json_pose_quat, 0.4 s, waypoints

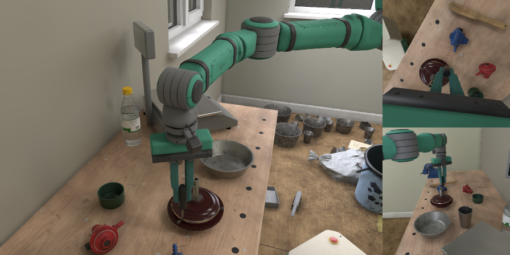R 21 759 141, 0 -1 -100, 34 94 -1, 17. Camera -455 1011 637, 75 -43 -50, -50 -87 1
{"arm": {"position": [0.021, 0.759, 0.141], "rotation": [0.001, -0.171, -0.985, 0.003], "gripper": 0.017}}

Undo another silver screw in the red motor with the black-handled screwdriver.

{"arm": {"position": [-0.011, 0.710, 0.163], "rotation": [-0.001, -0.432, -0.902, 0.002], "gripper": 0.008}}
